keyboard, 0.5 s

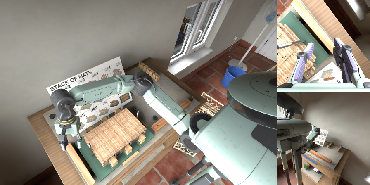R -219 746 309, 2 97 -26, -100 1 -2, 50. Base. Camera 891, 8 76 65, 99 -11 0

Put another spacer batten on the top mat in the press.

> d17 f27 s47 i11 q31 j5
